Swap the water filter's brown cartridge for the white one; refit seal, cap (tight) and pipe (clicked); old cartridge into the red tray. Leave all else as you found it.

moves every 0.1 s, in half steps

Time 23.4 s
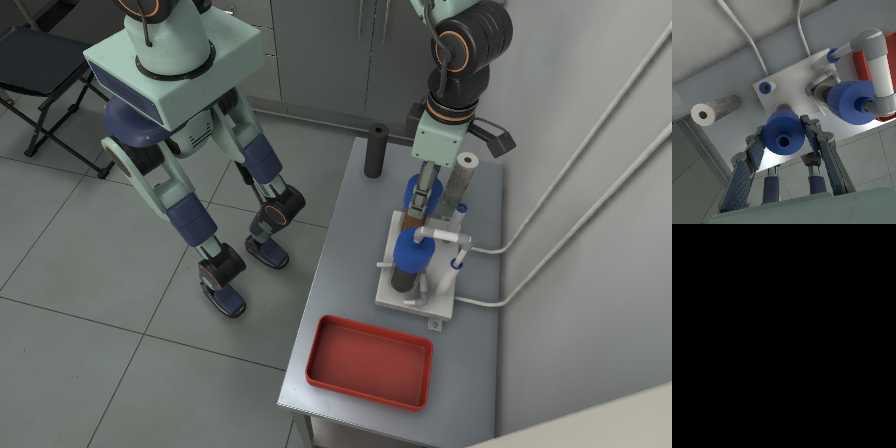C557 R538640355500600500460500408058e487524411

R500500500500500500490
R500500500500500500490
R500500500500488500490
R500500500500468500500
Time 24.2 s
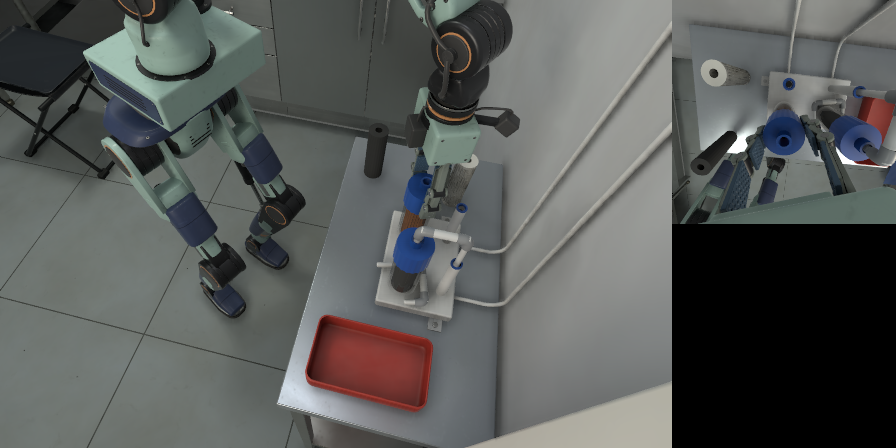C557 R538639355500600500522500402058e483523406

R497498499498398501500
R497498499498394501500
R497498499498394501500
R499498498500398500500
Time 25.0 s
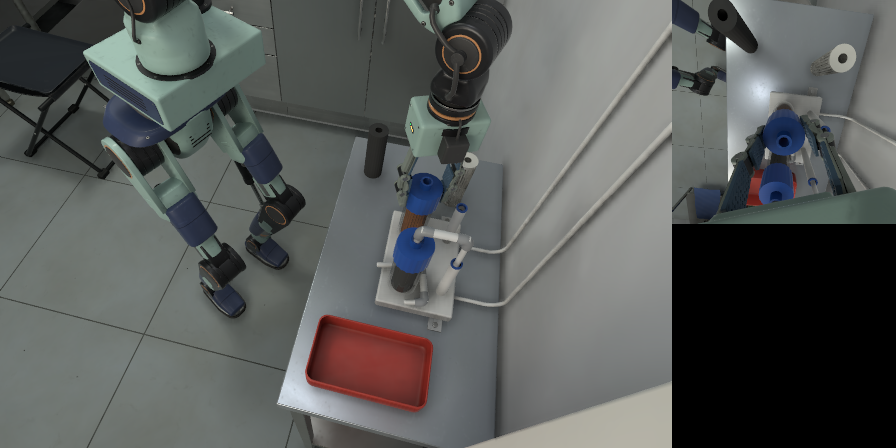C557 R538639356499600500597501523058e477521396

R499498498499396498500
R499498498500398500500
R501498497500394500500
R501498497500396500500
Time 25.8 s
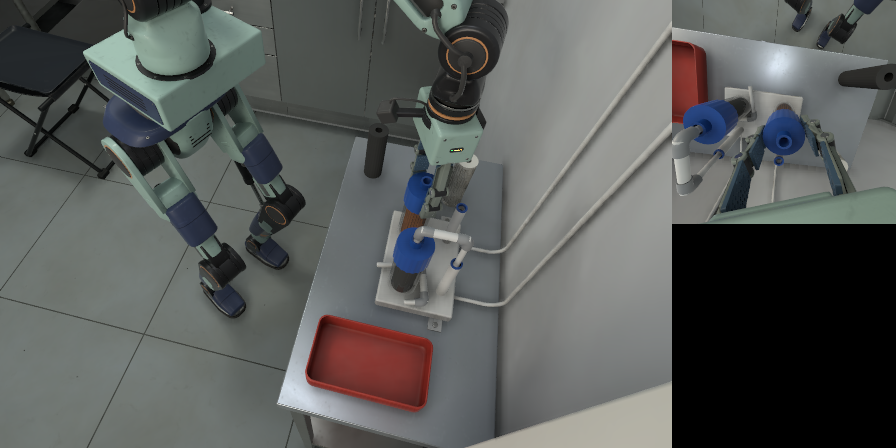C557 R538639355500600500475500597058e470522386

R501498497498396501500
R502498499498396501500
R502496499499396498500e480508470
R502496499499396498500
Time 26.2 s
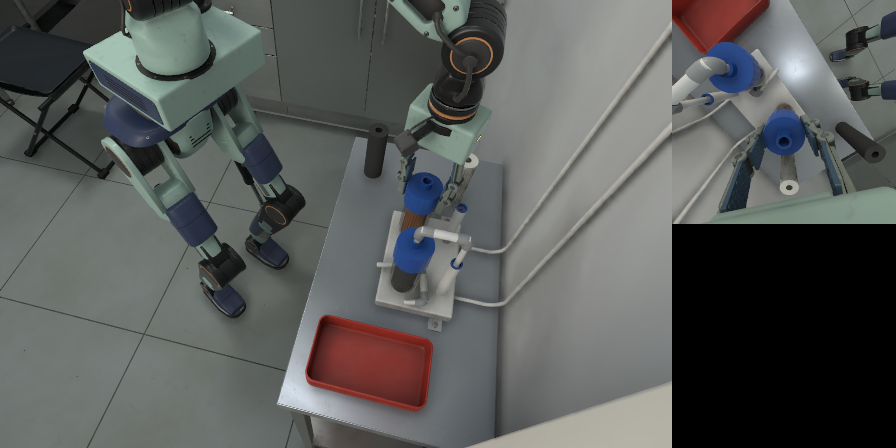C557 R538639355499600500414499550058e467524380

R502496499499396498500
R500496500499394498500
R500496500499394498500
R500496500500396500500
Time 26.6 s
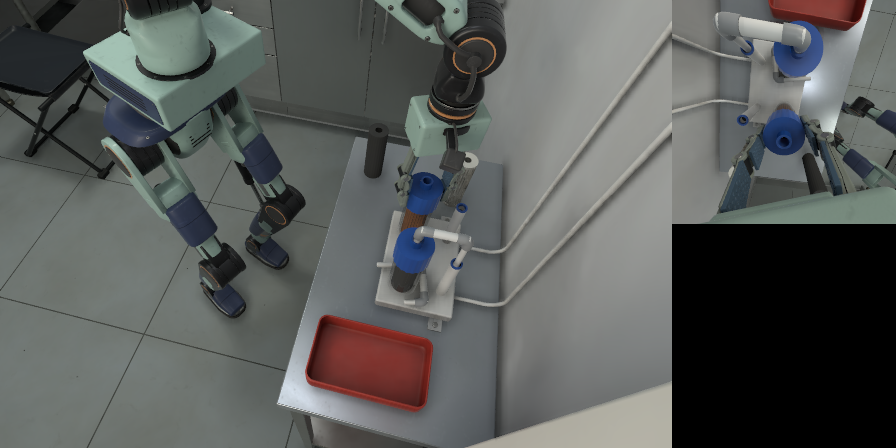C557 R538639355500600500404500474058e463527374

R500496500500396500500
R500496500500396500500
R500496500500406500500
R500496500500426500500
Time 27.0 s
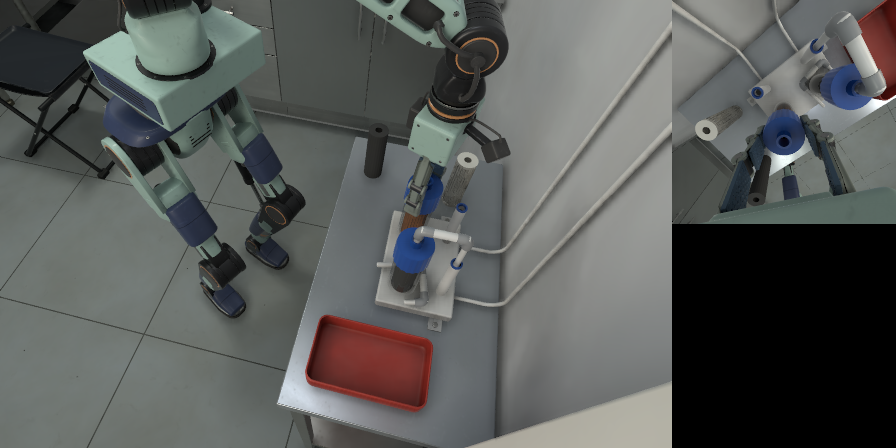C557 R538639355500600500448500415058e460530368

R500496500500454500500
R500496500500482500500
R500496500500496500500
hold
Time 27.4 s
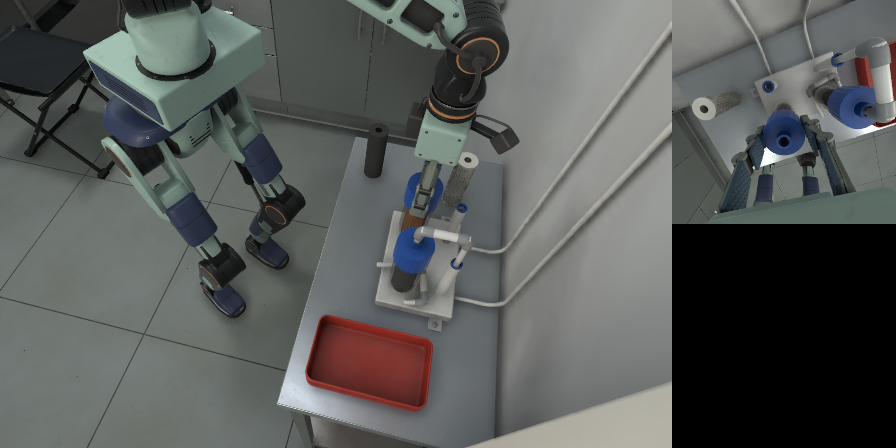C557 R538639355500600500467500406058e459531366

hold
R500496500500500500510
hold
R498500501
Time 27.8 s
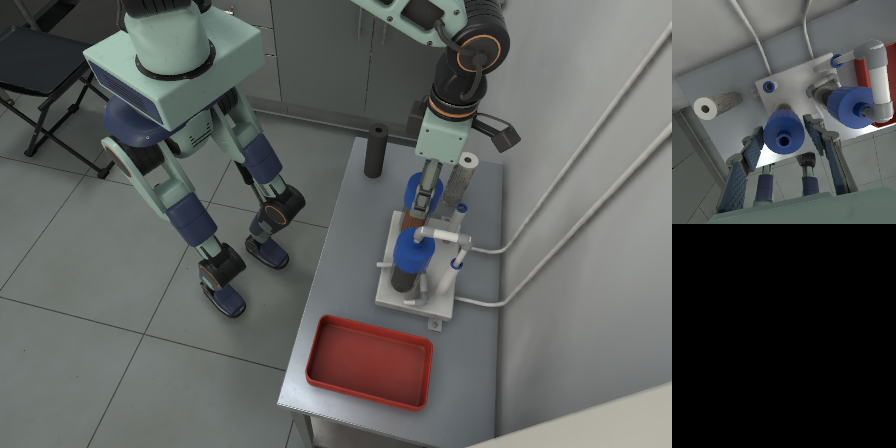C557 R538638355500600500467500406068e459531366

hold
R498502501500512500500
R500502500500534500500
R500502500500560500500
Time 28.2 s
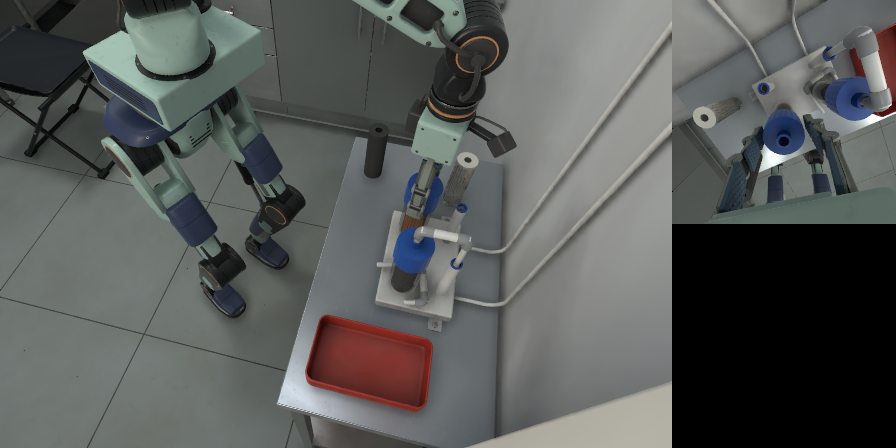C557 R538638355500600500451500413068e460531367

R500502500502584499500
R501500502502598499500
R500500500500604500500e514486524
R502500499500604500500
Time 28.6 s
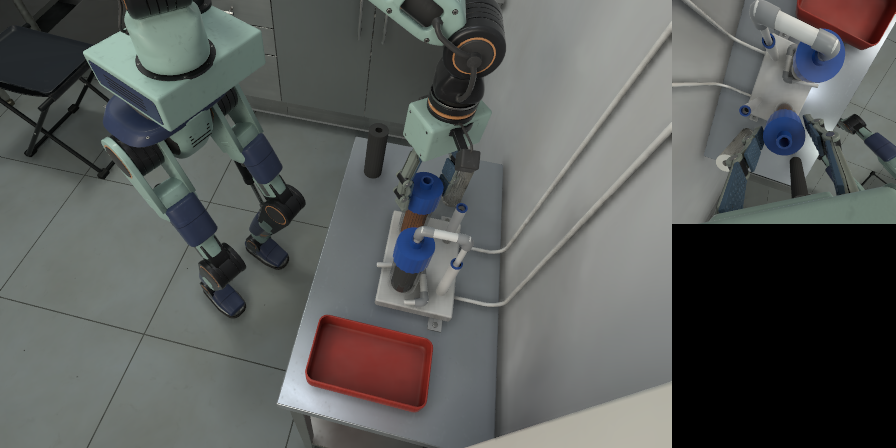C557 R538639355500600500405500470068e463527372

R500500500500604500500
R500498500500602500500
R500498500500606500500
R499500498500606500500
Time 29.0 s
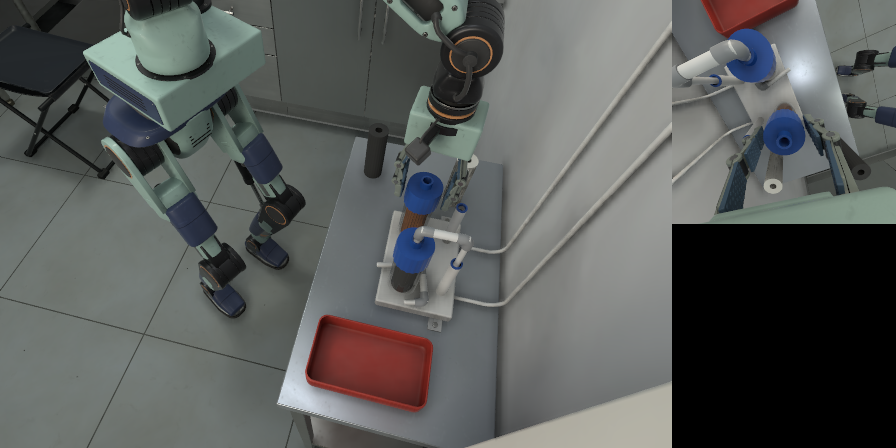C557 R538639355500600500412500547068e466524379

R499500498500606500500
R500500500500604500500
R500500500500602500500
R500500500502604499500
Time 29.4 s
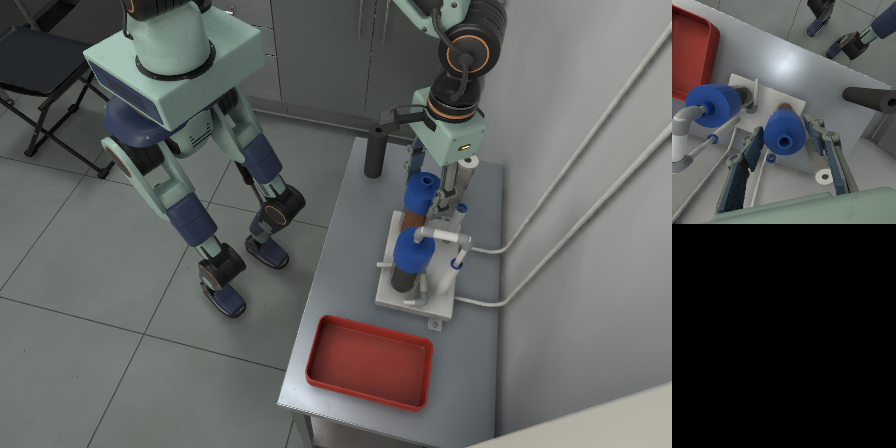C557 R538639355500600500472500596068e469522385

R500500500502602499500
R499500498500602500500
R500500500500604500500
R500500500500604500500
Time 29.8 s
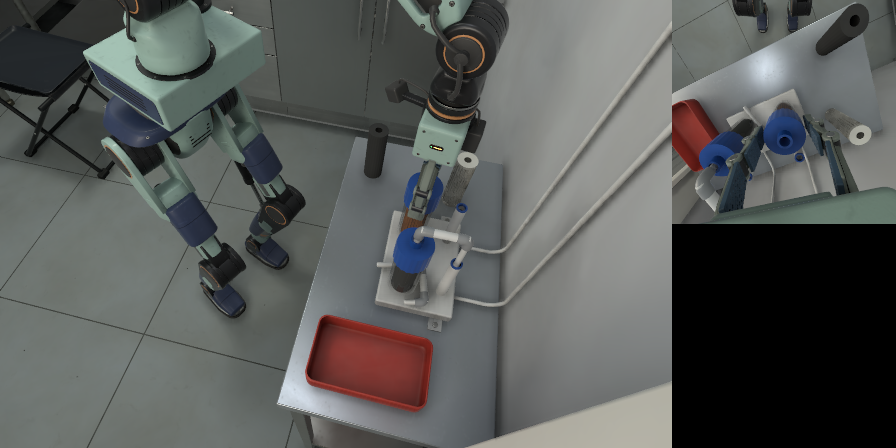C557 R538639355500600500548500588068e473521390

R497500499501606502500
R500500500500604500500
R500500500500604500500
R498500501502604499500
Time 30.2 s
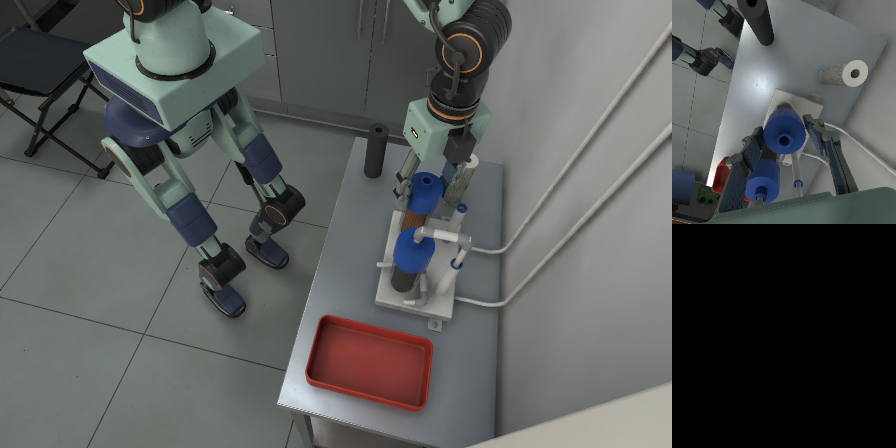C557 R538639355500600500596500526068e476521396

R498500501502602499500
R500500500500604500500
R501500502500604500500
R501500502500602500500
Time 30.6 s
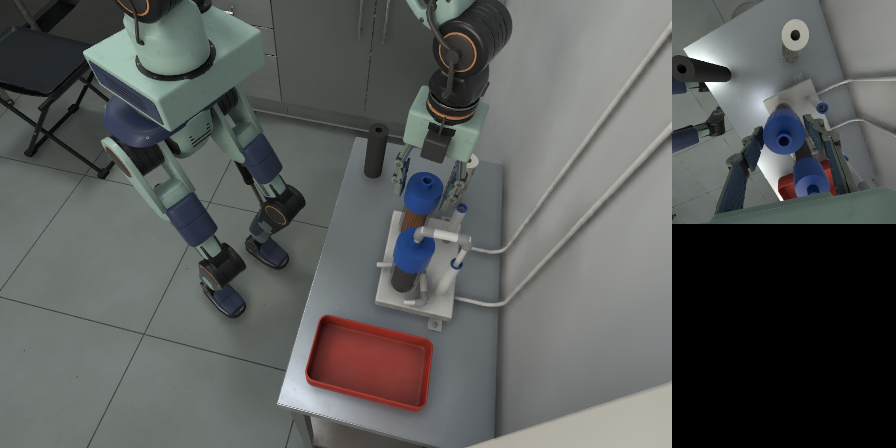C557 R538639355500600500587500450068e479521401

R498500501500602500500e512502518
R500500500500606500500
R500500500500606500500
R501500502500602500500
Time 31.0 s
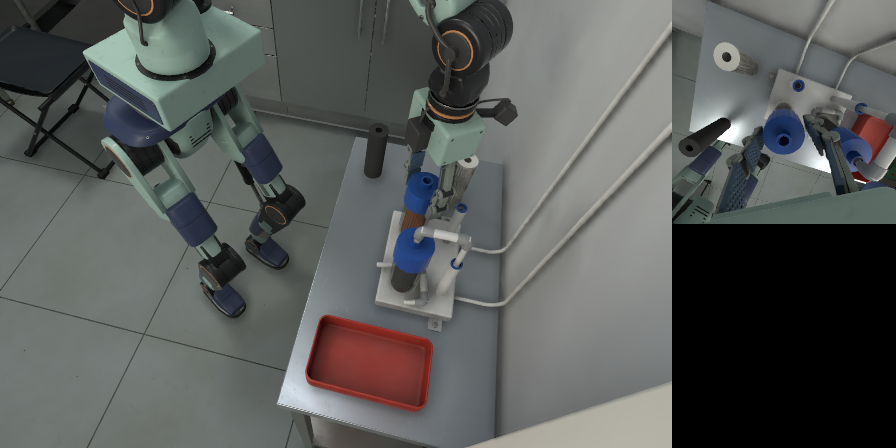C557 R538639355500600500525500403068e483522406

R501500502500604500500
R500500500500590500500
R502500499500572500500
R500500500500546500500
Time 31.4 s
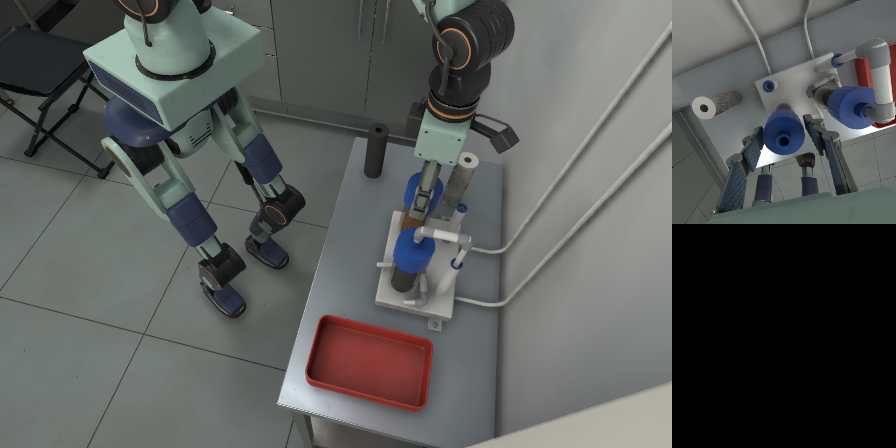C557 R538639355500600500464500407068e486524410

R500500500500518500500
hold
R500500500500500500500
hold
R500500500500500500460
R500500500500500500460
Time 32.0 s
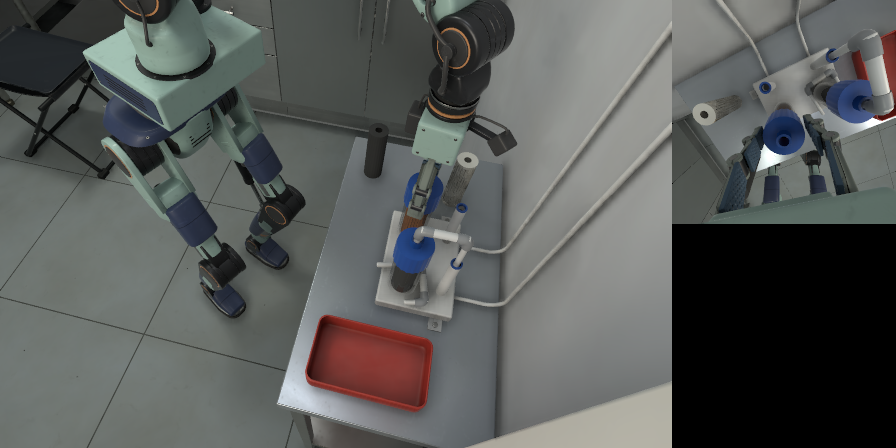C557 R538639356500600500460500409065e486524411

R500500500500500500460
R500500500500500500460
R500500500500500500490
R500500500500500500490
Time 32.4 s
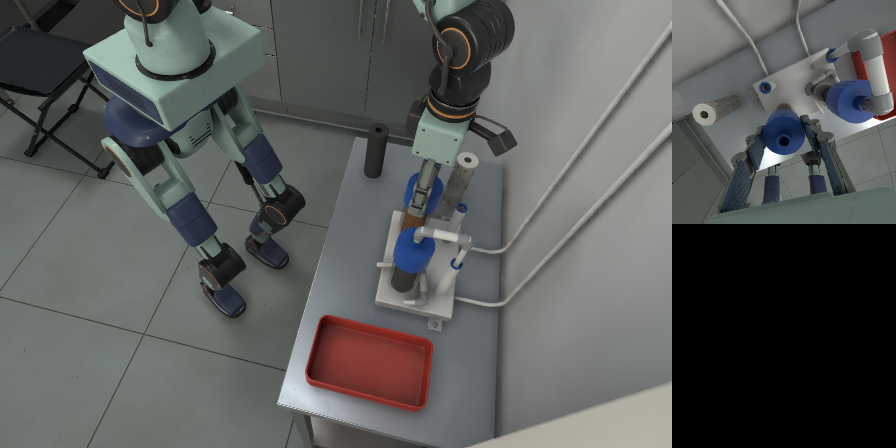C557 R538639356500600500460500409058e486524411

R500500500500488500490
R500500500500466500500
R500500500500440500500
R500500500500414500500
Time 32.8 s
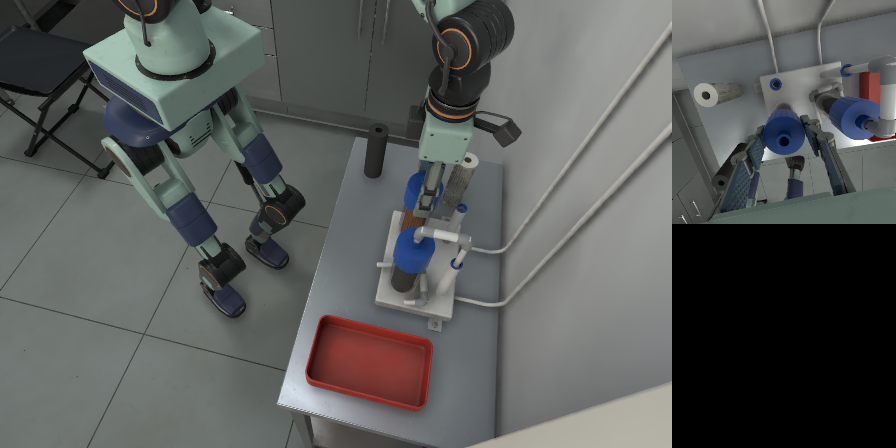C557 R538639355500600500493500400058e485523409

R500500500500400500500
R500500500500398500500
R499498498500396500500
R499498498500396500500
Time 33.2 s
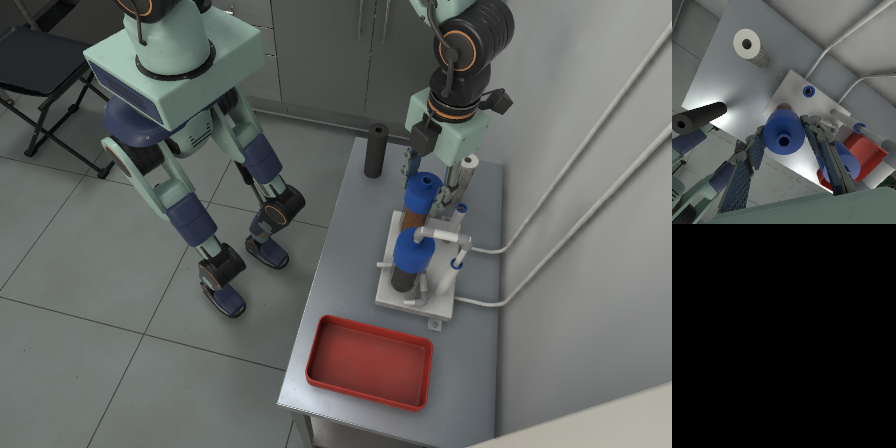C557 R538638355500600501565501424058e482522404

R497498499499396498500
R499498498499396498500
R499498498497396499500
R499498498497396499500
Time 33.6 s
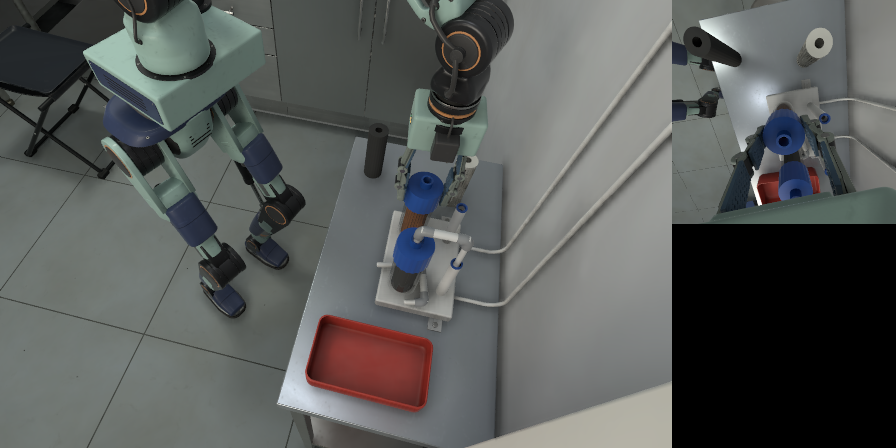C557 R538638355500600500600500494058e478521399

R499498498500396500500
R499498498500398500500
R499498498500398500500
R499498498500398500500
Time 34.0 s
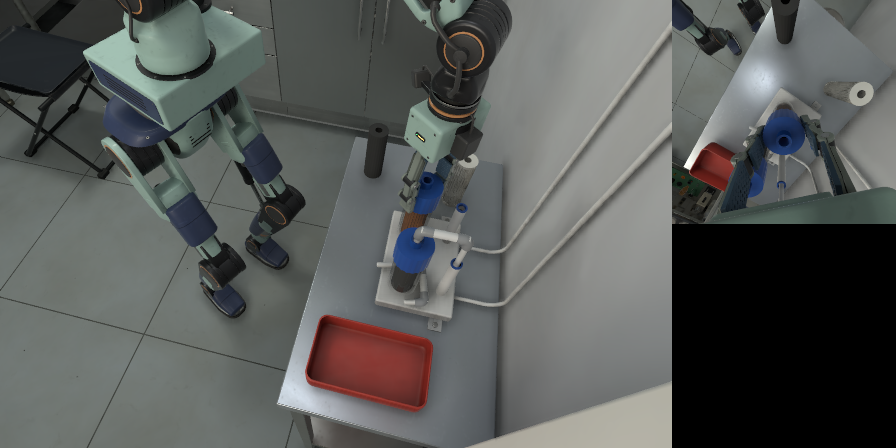C557 R538638355500600500575500567058e475521394

R499498498500394500500
R499498498500396500500
R499496498500394500500
R501496497498396501500
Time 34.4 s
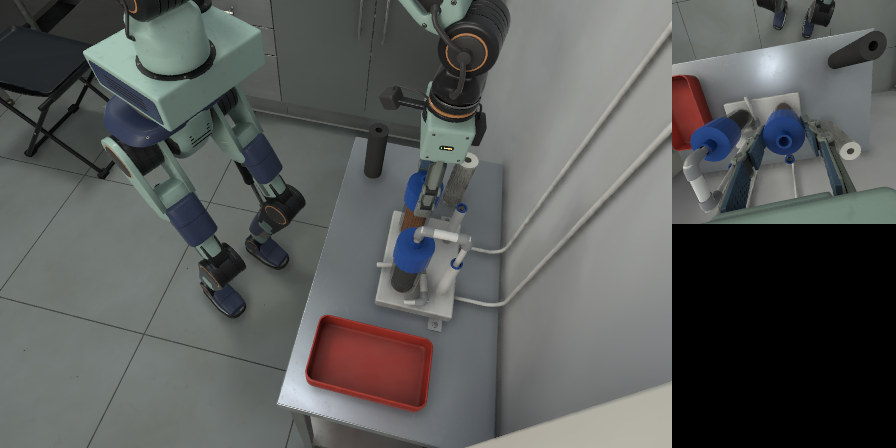C557 R538638355500600500504500600058e472521389

R501496497498396501500
R501496497499396498500e480506470
R501496497499396498500
R501496497499396498500
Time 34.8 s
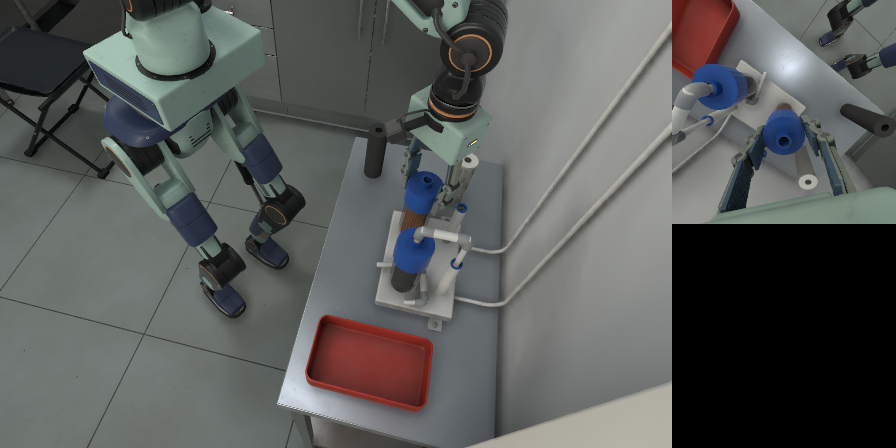C557 R538638356500600501432499573058e468523383

R501496497497396499500
R502496499497396499500
R502496499499394498500
R502496499499394498500
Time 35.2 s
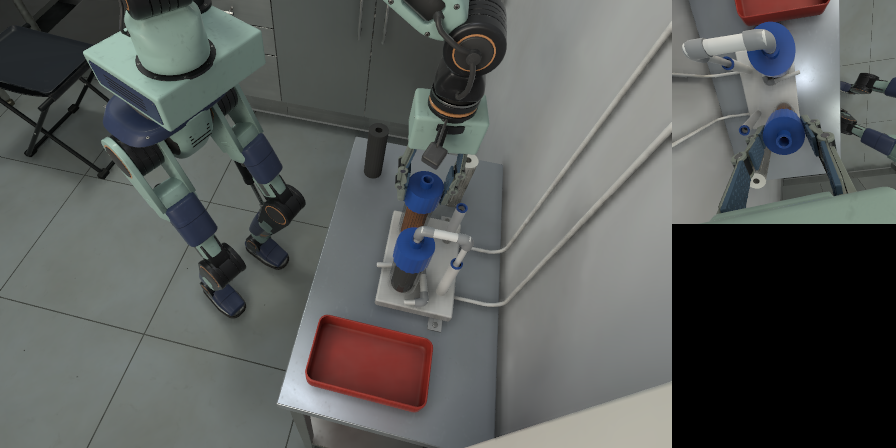C557 R538638356500600500400500502058e465525377

R500496500499398498500
R500496500499398498500
R500496500500396500500
R500496500500394500500
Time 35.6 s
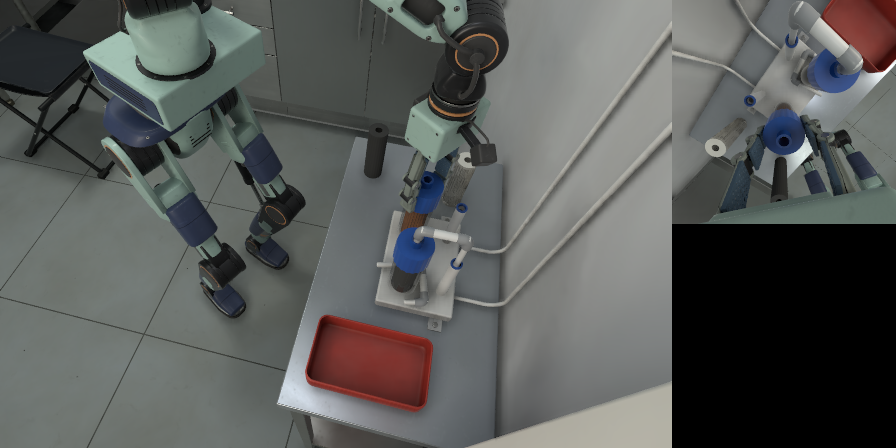C557 R538638356500600500428500431058e462528371

R500496500500408500500
R500496500500430500500
R500496500500454500500
R500500500500480500500
